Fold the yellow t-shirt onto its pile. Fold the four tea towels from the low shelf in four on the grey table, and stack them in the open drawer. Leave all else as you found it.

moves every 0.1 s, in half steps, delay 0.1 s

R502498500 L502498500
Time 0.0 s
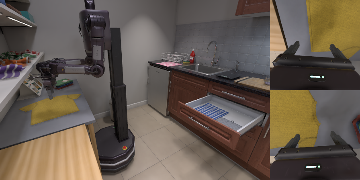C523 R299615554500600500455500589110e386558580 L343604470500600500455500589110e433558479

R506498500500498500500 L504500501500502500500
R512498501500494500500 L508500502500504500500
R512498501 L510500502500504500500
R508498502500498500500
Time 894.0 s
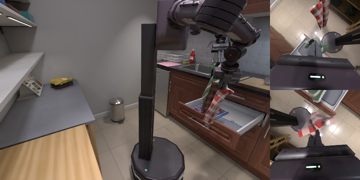C523 R612575412508596526591503458005e549489350 L645548472486586451410509542002e640491578

B467497430
B465498426
B464498423
B463497421
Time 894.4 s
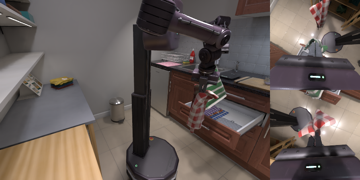C523 R581575403514596524580503439005e506489357 L626548455476586456421509561002e644491560

B462497420
B462497420
B463498419
B463498420
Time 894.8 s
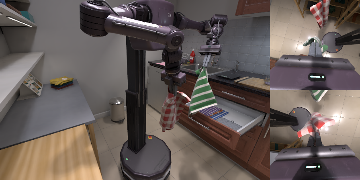C523 R543575403519596520562503422005e460489376 L601548441465586463439509578002e644491539

B463497421
B464497423
B465497426
B467497429
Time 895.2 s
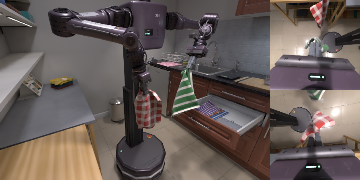C523 R508575411524596514541503409005e420489406 L573548435457586473460509591002e639491518

B469497433
B471498438
B473498443
B476498448
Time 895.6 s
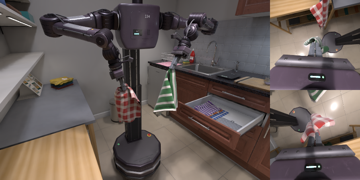C523 R480575425526596509521503402004e393489438 L548548434453586482480509598002e631491502

B479498454
B482498461
B485498468
B488498475
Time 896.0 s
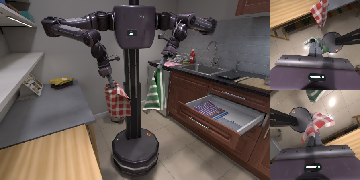C523 R463575438527596505506503400004e379489463 L532548437451586489494509599002e623491492

B491499483
B495499490
B499499495
B500498494
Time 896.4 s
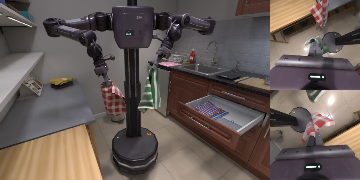C523 R456575444527596503500503400004e374489474 L525548439450586492500509600002e619491489

B499496487
B499492478
B498488470
B497485462
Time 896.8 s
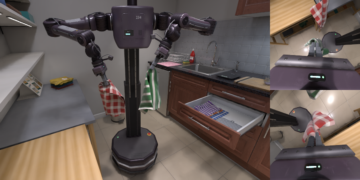C523 R452575445527596502497503400004e370489479 L521548438449586494504509600002e616491484

B497483454
B496481448
B496479442
B495477436
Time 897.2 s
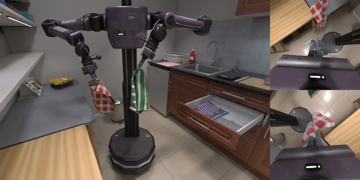C523 R432575453527596498483503402004e356489497 L499548436449586501518509598002e600491468

B495475431
B494474428
B494473425
B494471422
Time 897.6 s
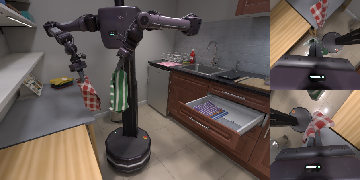C523 R406575469526596493462503407004e341489528 L468548438451586512538509592002e574491449

B494471420
B493471420
B493471420
B494471422
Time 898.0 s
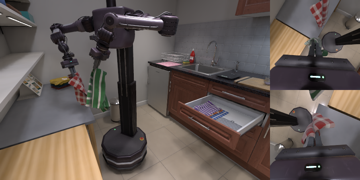C523 R380575494524596486441503419004e332489568 L433548450455586524559509580002e538491434

B494472424
B494474427
B495475430
B495476435
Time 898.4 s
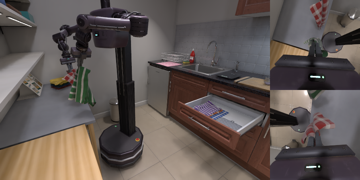C523 R362575525520596481423503436004e333489607 L402548469462586533577509564002e501491428

B496478441
B496481447
B497483453
B497486460
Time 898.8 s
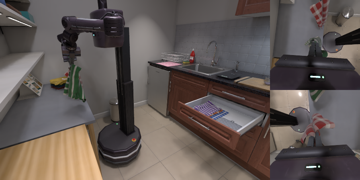C523 R353575551516596478413503451004e340489637 L382548488469586540587509548002e471491430

B498488468
B499491476
B499494484
B499498493
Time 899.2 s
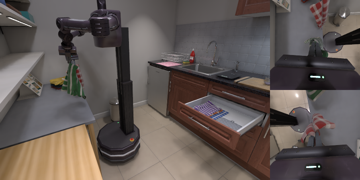C523 R350575566514596476408503461004e346489653 L373548501473586543592509539002e455491433

hold
hold
hold
hold
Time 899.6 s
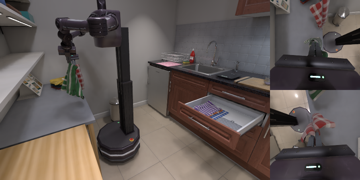C523 R350575567513596476408503462004e347489655 L372548502474586543592509538002e454491433

hold
hold
hold
hold
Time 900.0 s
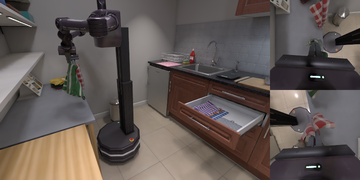C523 R350575567513596476408503462004e347489655 L372548502474586543592509538002e453491433

hold
hold
hold
hold
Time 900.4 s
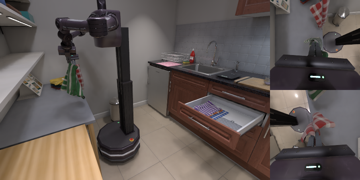C523 R350575567513596476408503462004e347489655 L372548502474586543592509538002e453491433

hold
hold
hold
hold
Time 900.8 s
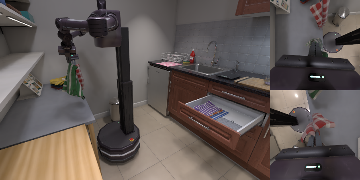C523 R350575567513596476408503462004e347489655 L372548502474586543592509538002e453491433

hold
hold
hold
hold
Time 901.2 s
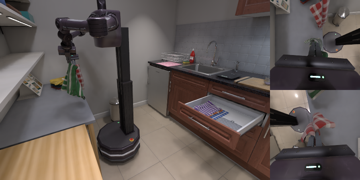C523 R350575567513596476408503462004e347489655 L372548502474586543592509538002e453491433

hold
hold
hold
hold
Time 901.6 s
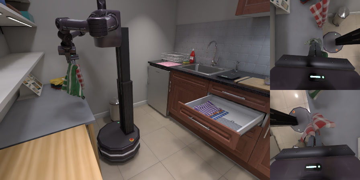C523 R350575567513596476408503462004e347489655 L372548502474586543592509538002e453491433

hold
hold
hold
hold
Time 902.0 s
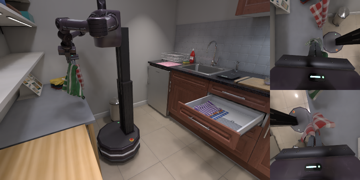C523 R350575567513596476408503462004e347489655 L372548502474586543592509538002e453491433

hold
hold
hold
hold
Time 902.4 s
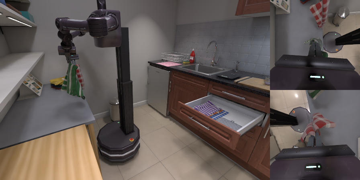C523 R350575567513596476408503462004e347489655 L372548502474586543592509538002e453491433

hold
hold
hold
hold
hold
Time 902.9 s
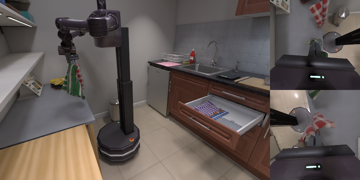C523 R350575567513596476408503462004e347489655 L372548502474586543592509538002e453491433

hold
R500498500500498500500
R499498498500496500500
R499498498500496500500
R499498498500494500500
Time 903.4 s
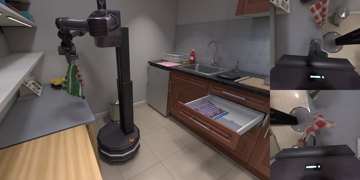C523 R350575567514596476408503460004e347489655 L372548502474586543592509538002e453491433

R497498495500492502500
R493500494500490502500
R493500496500488500500
R493500494500488500500
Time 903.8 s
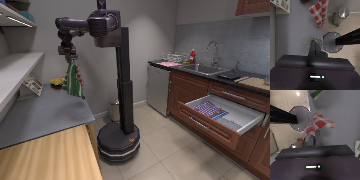C523 R349575566515596477411503455004e346490653 L372548502474586543592509538002e453491433

R493502494500486500500
R493504494500484500500
R493506494498484501500
R493506494498484501500
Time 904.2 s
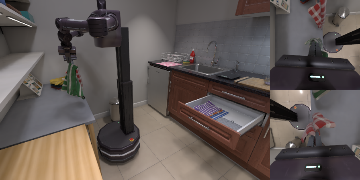C523 R347575564518596479417503445004e343491650 L372548502474586543592509538002e453491433

R495506497500482500500
R495506497500482500500
R495508497500482502500
R497510497500482502500
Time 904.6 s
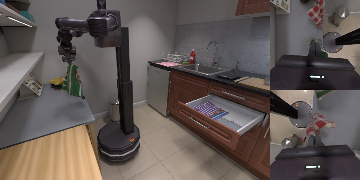C523 R345577563520596481425502434004e342492647 L372548502474586543592509538002e453491433

R499510498500482502500
R499512498500480502500
R499518498500480502500
R500524500500482502500
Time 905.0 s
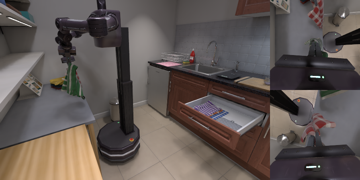C523 R344580562522596483435501424004e340493644 L372548502474586543592509538002e453491433

R500528500499482504500
R500532500499482506500
R500532500499482506500
R498532500499484504500
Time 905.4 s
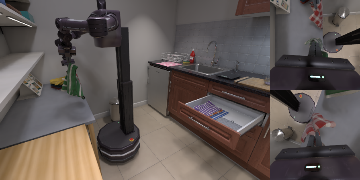C523 R343586562521597486447499415004e339496641 L372548502474586543592509538002e453491433

R493528496497490503500
R485526494497496505500
R477526492497500505500
R471524491495500505500
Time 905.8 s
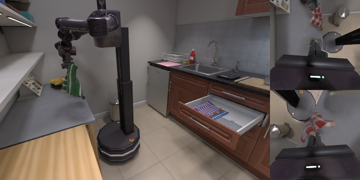C523 R341593561520597486454496411004e338498639 L372548502474586543592509538002e454491433

R466522487495500505500e494506484
R466522487495500505500e491504479
R466522487495500505500
R471520491495500505500
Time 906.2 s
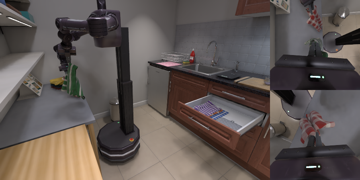C523 R333599558517597482454492412004e337500636 L372548502474586543592509538002e454491433

R485510494
hold
R502498500
hold
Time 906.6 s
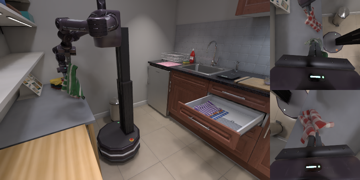C523 R329602557515597480454489412004e337501635 L372548502474586543592509538002e454491433

hold
hold
hold
R500500500
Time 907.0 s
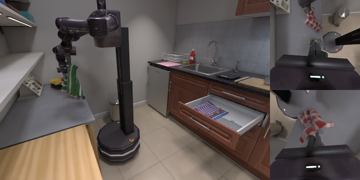C523 R329602557515597480454489412004e337501635 L372548502474586543592509538002e454491433

hold
hold
hold
R488508497497500503500
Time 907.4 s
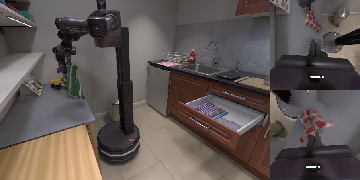C523 R329602557515597480454489412004e337501634 L372548502474586543592509538002e454491433

R473516491495500505500
R469520490495500505500
R468520490495500505500
R469522492495500505500
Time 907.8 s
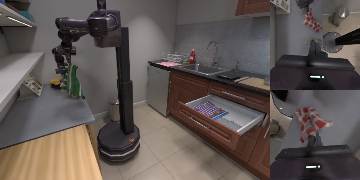C523 R324605555512597477454485412004e337502633 L372548502474586543592509538002e454491433

R469522490493500504500
R471522491495502505500
R469524492495504505500
R469526492495506505500
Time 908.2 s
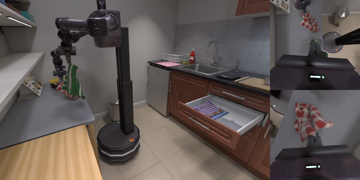C523 R317611553509596473454481413004e336505630 L372548502474586543592509538002e454491433

R469526492495506505500
R471526493497506505500
R473526493497506505500
R475524492495504505500
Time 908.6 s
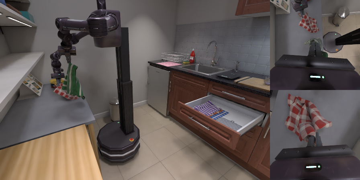C523 R309617551505595470451476416004e336509626 L372548502474586543592509538002e454491433

R479522493495506505500
R481522493497512503500
R483522496499516504500
R484520496500516502500
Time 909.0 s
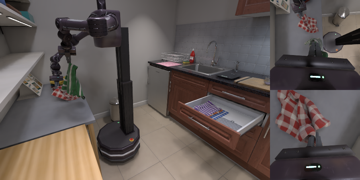C523 R304623549501594467446472420004e337512622 L372548502474586543592509538002e454491433

R487518495500518502500
R487516495500518502500
R490516498500516502500
R490514499500514502500
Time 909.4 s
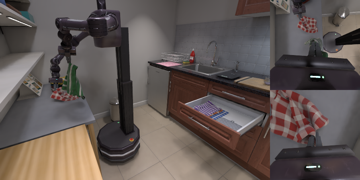C523 R300628547496594467437472428004e338516619 L372548502474586543592509538002e454491433

R492512498500514502500
R494510499500512502500
R496508499500510502500
R496506499500510502500
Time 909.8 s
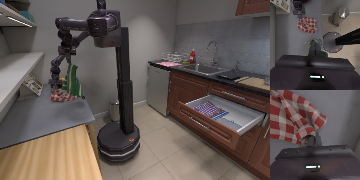C523 R298631547491594468430471435004e339518618 L372548502474586543592509538002e454491433

R498506500500510502500
R500504500500508500500
R500504500500506500500
hold
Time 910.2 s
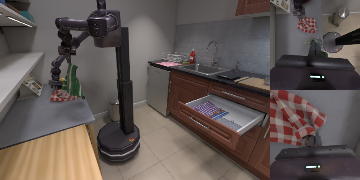C523 R297633547489594468426471440004e340520617 L372548502474586543592509538002e454491433

R500500500500504502500
hold
hold
R501498502500500500500
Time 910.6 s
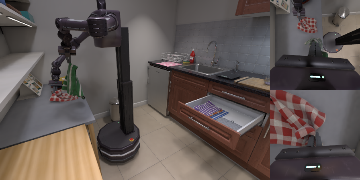C523 R297633546487594469424470442004e340520616 L372548502474586543592509538002e454491433

hold
hold
hold
R500504500500504502500
R499510498498506501500
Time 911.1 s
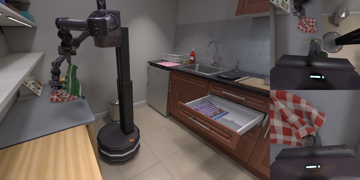C523 R297634547487594469424471442004e340520616 L372548502474586543592509538002e454491433

R500516498497508503500
R499518498497510503500
R499520498499512504500
R496518499499512506500
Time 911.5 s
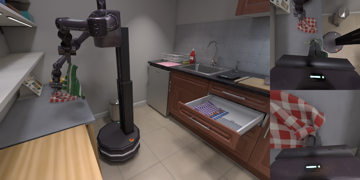C523 R296638546484593468421468448004e342523615 L372548502474586543592509538002e454491433

R499520498497512505500
R498520500497512503500
R498514500497508503500
R500510498500504502510
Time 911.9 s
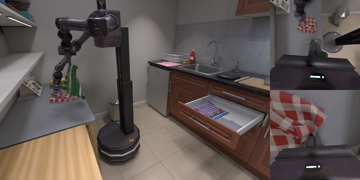C523 R295642545478592468418465455004e344526612 L372548502474586543592509538002e454491433

R499508496500502502507
R494504492500502502518
R492502492498500500500
R490498491498500500522
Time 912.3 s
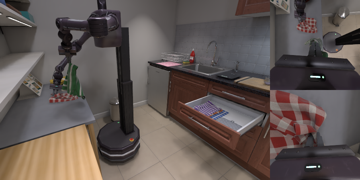C523 R294643545476592468417464457015e345527611 L372548502474586543592509538002e453491433

R491492496500500502500
R496494499500500502519
R496494499
R498498500
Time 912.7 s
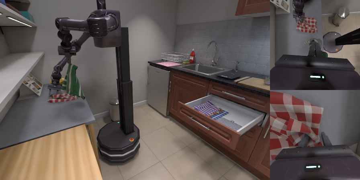C523 R291642543475591468417463458045e344527609 L372548502474586543592509538002e454491433

R496498499
R498496500
R500488500
R501480502498498501500e491486510
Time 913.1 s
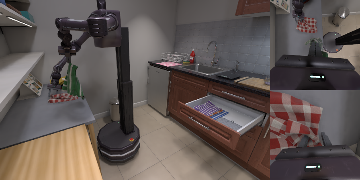C523 R291641542476591468417463457046e344527608 L372548501474586543592509538002e454491433

R502468507
R502458509496500501500
R502456509496498499500
R501456511496498499500
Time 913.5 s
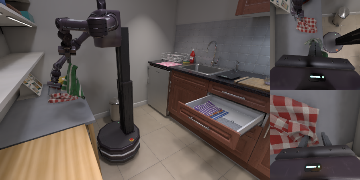C523 R291634544475591465418461458046e342523615 L372548502474586543592509538002e454491433

R503458511496498499500
R506462516497498497500
R511464521497498495500
R518466527499498496500
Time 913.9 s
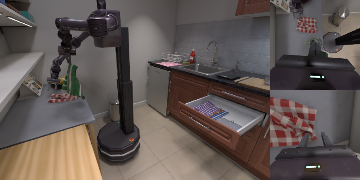C523 R291625547477590463418462457046e341518623 L372548502474586543592509538002e454491433

R521468530497498495500
R525470533497498495500
R528476536497500495500
R526480535499500496500
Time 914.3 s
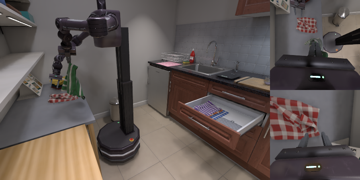C523 R296619553481590461417464457046e341513633 L372548502474586543592509538002e454491433

R522484528499498496500
R516488518
hold
hold
